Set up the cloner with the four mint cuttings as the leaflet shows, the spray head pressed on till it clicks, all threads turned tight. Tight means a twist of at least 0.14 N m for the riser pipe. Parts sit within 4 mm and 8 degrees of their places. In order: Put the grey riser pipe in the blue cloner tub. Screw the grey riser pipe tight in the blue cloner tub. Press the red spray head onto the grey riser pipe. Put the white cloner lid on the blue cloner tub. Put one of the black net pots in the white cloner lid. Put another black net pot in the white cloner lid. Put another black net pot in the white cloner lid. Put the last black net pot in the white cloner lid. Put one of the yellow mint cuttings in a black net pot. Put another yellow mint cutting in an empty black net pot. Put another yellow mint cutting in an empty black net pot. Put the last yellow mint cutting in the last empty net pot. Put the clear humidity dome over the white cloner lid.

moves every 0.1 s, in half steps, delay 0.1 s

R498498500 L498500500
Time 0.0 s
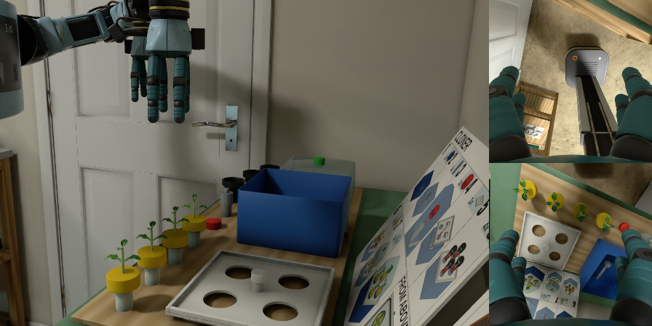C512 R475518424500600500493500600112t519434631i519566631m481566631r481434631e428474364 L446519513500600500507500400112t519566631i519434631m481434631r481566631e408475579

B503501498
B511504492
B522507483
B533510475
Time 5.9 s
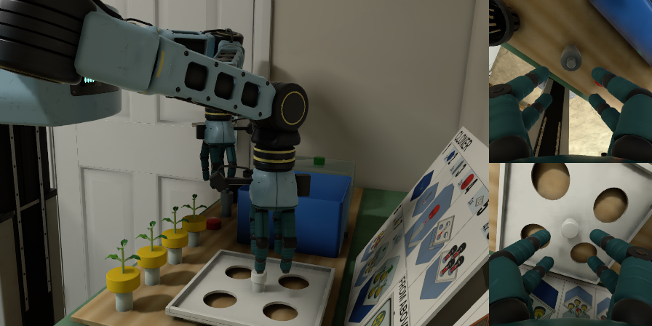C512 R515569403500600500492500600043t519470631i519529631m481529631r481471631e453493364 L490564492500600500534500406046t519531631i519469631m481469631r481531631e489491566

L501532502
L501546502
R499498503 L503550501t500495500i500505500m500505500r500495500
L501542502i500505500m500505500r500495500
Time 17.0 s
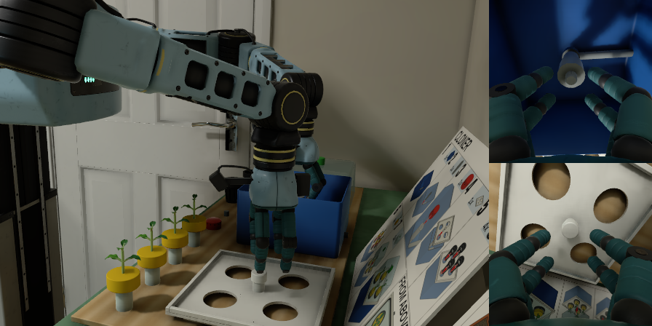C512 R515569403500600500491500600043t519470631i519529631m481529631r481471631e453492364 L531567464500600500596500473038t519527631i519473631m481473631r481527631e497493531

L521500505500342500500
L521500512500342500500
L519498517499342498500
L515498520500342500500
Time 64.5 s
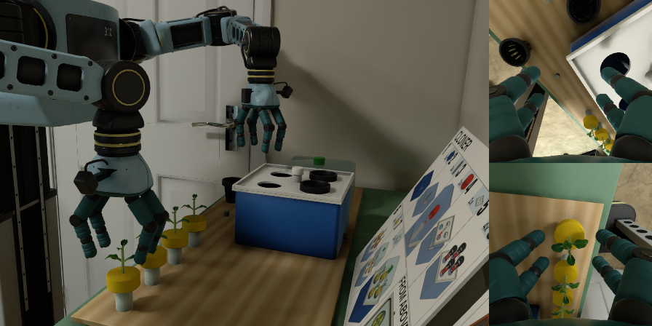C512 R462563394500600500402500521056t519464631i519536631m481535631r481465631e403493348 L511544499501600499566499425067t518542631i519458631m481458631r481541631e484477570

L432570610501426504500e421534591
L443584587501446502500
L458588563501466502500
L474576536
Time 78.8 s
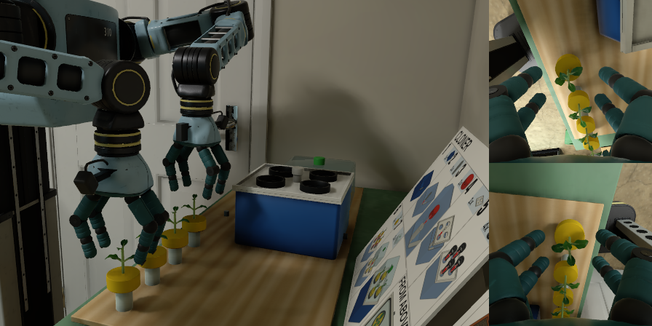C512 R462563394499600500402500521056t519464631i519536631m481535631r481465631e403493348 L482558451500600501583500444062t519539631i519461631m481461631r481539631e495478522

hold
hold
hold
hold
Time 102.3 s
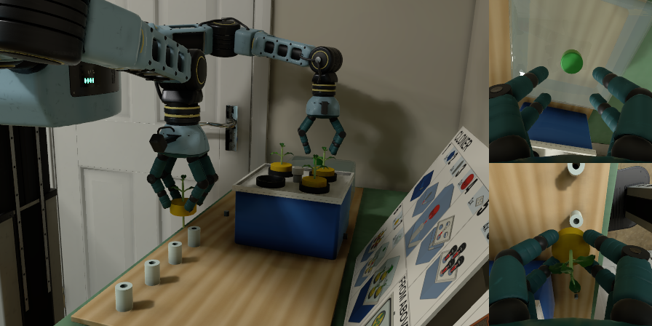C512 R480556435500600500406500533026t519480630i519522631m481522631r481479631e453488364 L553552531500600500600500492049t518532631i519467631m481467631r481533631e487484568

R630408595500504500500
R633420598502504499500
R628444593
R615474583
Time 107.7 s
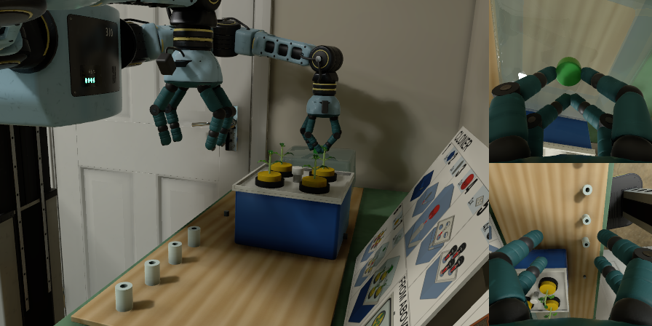C512 R484529422500600500406500535060t518462631i519538631m481538631r481462631e443480358 L554549531500600500600500493023t518517630i519478631m481495630r481505630e487483568

L478342442e503436467
L467348418501502502500
L460362397
L452384375
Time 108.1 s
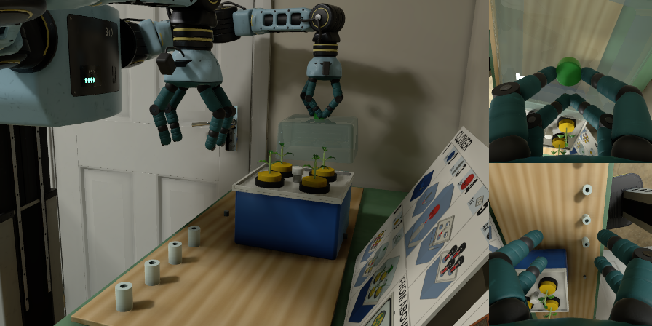C512 R484529422500600500406500535060t518462631i519538631m481538631r481462631e443480358 L551525523501600500600499492023t518517630i519478631m481495630r481505630e486473565

L448406357501502502500
L445430346
L442450338500504500500
L439472335
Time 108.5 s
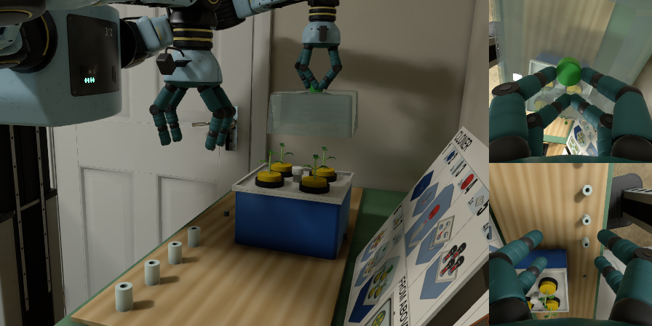C512 R484529422500600500406500535060t518462631i519538631m481538631r481462631e443480358 L544509502500600501600500492023t518517630i519478631m481495630r481505630e489465553

L439494335e508484389
L441526349498502501500
L451558371
L464584409
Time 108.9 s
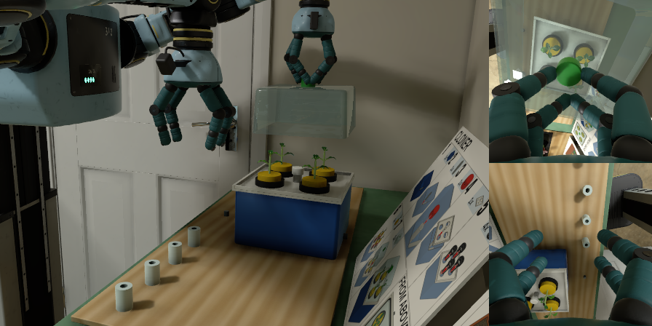C512 R484529422500600500406500535060t518462631i519538631m481538631r481462631e443480358 L537506478500600501600500490023t518517630i519478631m481495630r481505630e491462537

L478596448
L488584479
L494562496
L496536501
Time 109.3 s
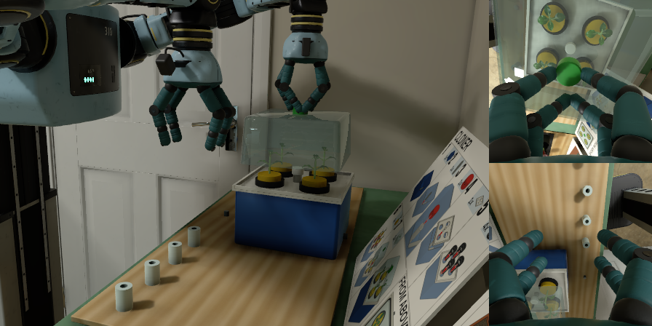C512 R484529421500600500406500535060t518462631i519538631m481538631r481462631e443480358 L531519463500600501599500490023t518517630i519478631m481495630r481505630e493467529

Lt500484494i500527488
hold
hold
hold
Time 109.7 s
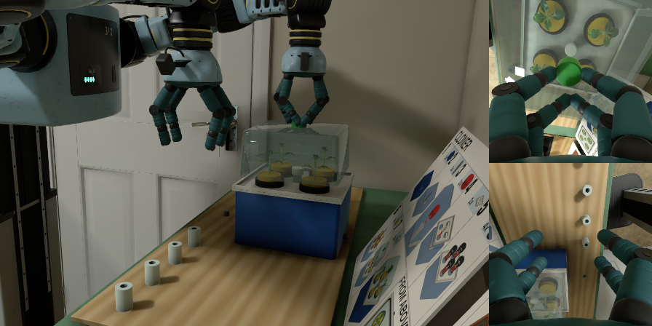C512 R484529422500600500406500535060t518462631i519538631m481538631r481462631e443480358 L531525463500600500599500490023t518517630i519478631m481495630r481505630e493469530

hold
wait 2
R499498503 L500498506
R499498504
hold
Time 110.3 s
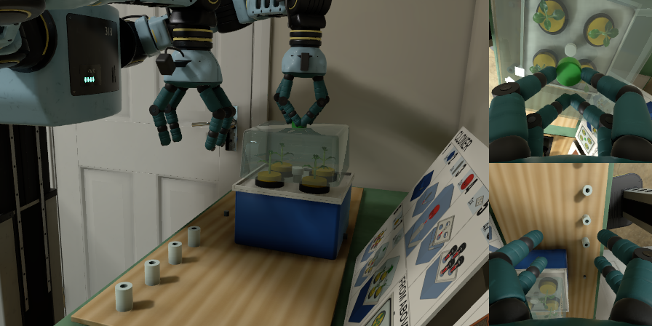C512 R484529422500600500406500535060t518462631i519538631m481538631r481462631e443480358 L531525463500600500599500490023t518517630i519478631m481495630r481505630e493469530

hold
L497498503
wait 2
L497506503
L499512504500502500500
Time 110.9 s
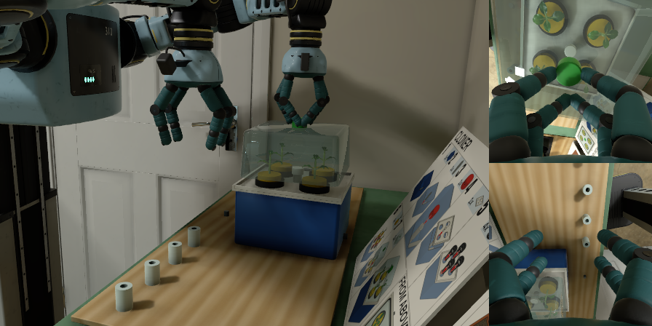C512 R484529422500600500406500535060t518462631i519538631m481538631r481462631e443480358 L531525463500600500599500490023t518517630i519478631m481495630r481505630e493469530

L499520504
L499522503
L499522503
L498518501
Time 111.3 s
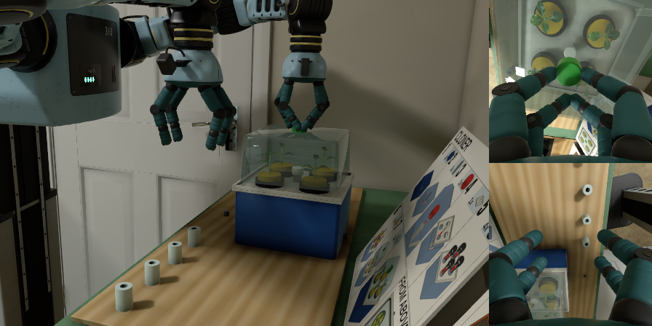C512 R484529422500600500406500535060t518462631i519538631m481538631r481462631e443480358 L532528464500600500599500489023t518517630i519478631m481495630r481505630e494470530

L498512501
L496508501
hold
L497500503
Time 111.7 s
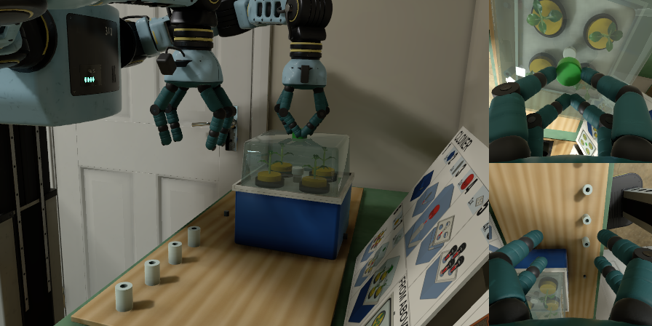C512 R484529422500600500406500535060t518462631i519538631m481538631r481462631e443480358 L532531463500600500599500489023t518517630i519478631m481495630r481505630e494472530

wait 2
Lt500492497i500514495m500512494r500488494
L499496503t500501500i500501500m500499500r500499500
L499494503t500502500i500498500m500498500r500502500
L499488503t500504500i500496500m500496500r500504500
L497474503t500510500i500490500m500485500r500516500
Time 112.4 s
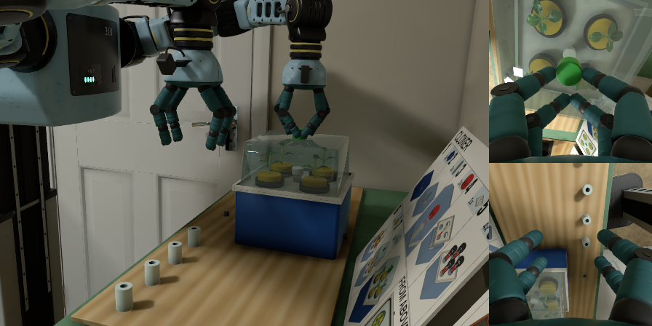C512 R484529422500600500406500535060t518462631i519538631m481538631r481462631e443480358 L532531464500600500599500489028t518520631i519476631m481492631r481507631e494472530

L495458510t500522500i500477499m500471500r500529500
L486446545t500516500i500483500m500473500r500527500
L474440585t500509500i500492500m500481500r500519500
L464446629i500502500
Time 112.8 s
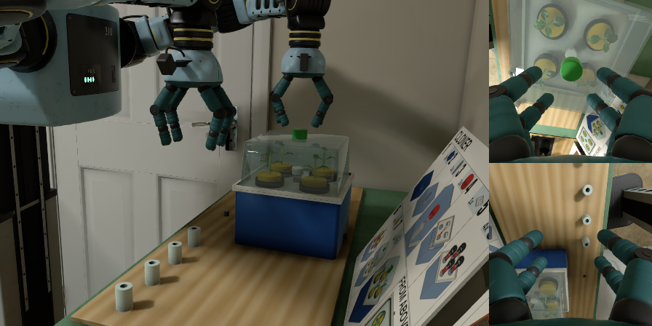C512 R484529422500600500406500535060t518462631i519538631m481538631r481462631e443480358 L531524467500600500599500489063t518538631i519459631m481468631r481532631e493469532

L457460657e463478650
L455478657
L459496639501500502500i500501500
L469510600
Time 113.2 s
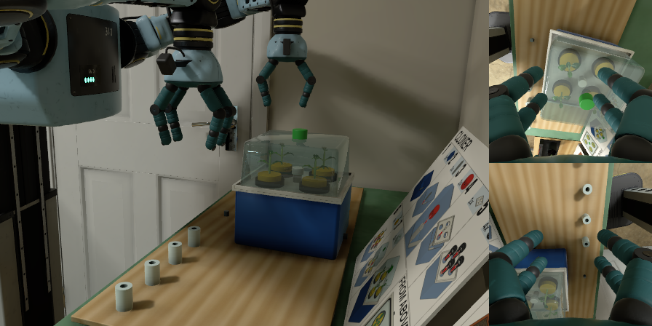C512 R484529422500600500406500535060t518462631i519538631m481538631r481462631e443480358 L524518489501600499599499489061t518538631i519462631m481463631r481537631e488465554

R497500499 L479520562
L488518532
hold
hold
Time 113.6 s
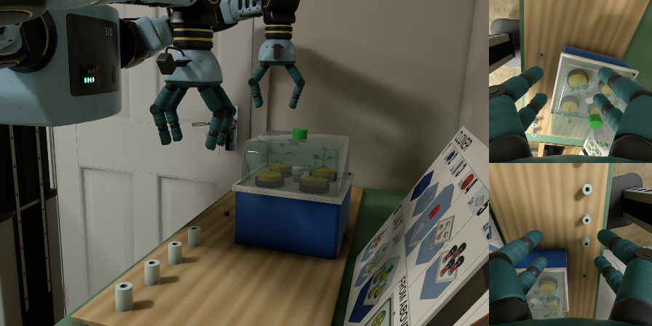C512 R484529422500600500406500535060t518462631i519538631m481538631r481462631e443480358 L521520499500600500599499489061t518538631i519462631m481463631r481537631e483467566

hold
hold
hold
hold
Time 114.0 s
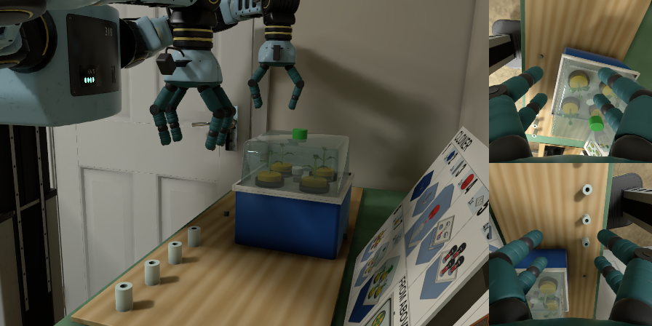C512 R484529422500600500406500535060t518462631i519538631m481538631r481462631e443480358 L521521500500600500599500489061t518538631i519462631m481463631r481537631e483467567

hold
L497500499
hold
hold
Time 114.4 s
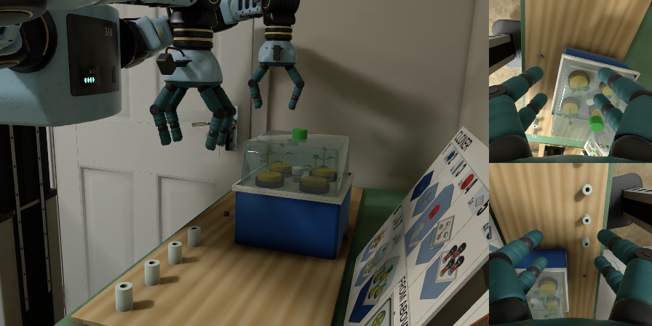C512 R484529422500600500406500535060t518462631i519538631m481538631r481462631e443480358 L521521500500600500599500489061t518538631i519462631m481463631r481537631e483467567

hold
hold
hold
hold
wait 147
done
